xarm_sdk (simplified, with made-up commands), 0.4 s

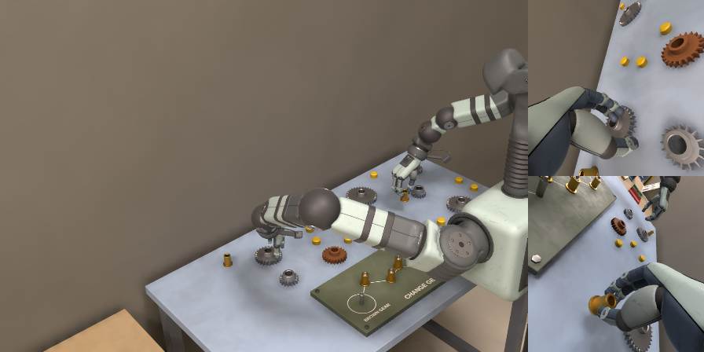R 515 -179 76, 0 0 -100, 20 98 0, 13, tips 13 25 104, 20 52 105, 5 49 105, -8 34 49. L 566 289 75, -1 -1 -100, -68 73 0, 34, tips 13 -16 105, 20 -63 106, 5 -63 105, -8 -34 55. Base. Camera -586 1197 1209, 68 -52 -52, -63 -77 -6
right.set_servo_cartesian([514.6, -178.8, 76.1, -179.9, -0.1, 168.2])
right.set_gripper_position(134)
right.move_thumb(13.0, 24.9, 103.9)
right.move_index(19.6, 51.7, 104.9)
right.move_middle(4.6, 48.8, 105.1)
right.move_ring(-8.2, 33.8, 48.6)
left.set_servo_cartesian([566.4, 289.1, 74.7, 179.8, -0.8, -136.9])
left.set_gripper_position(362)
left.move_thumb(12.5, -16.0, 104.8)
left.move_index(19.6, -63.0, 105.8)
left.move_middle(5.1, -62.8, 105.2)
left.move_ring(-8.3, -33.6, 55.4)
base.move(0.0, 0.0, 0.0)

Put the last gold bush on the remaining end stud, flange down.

right.set_servo_cartesian([430.9, -118.5, 87.0, -180.1, -0.5, 178.0])
right.set_gripper_position(4)
right.move_thumb(13.0, 34.9, 101.9)
right.move_index(18.7, 46.6, 103.2)
right.move_middle(4.7, 44.6, 103.2)
right.move_ring(-8.2, 34.8, 47.7)
left.set_servo_cartesian([639.8, 340.1, 70.8, 180.1, -0.6, -119.7])
left.move_thumb(12.7, -15.8, 104.8)
left.move_middle(5.0, -62.2, 105.1)
left.move_ring(-8.3, -33.6, 55.5)
base.move(0.1, 0.0, 0.0)
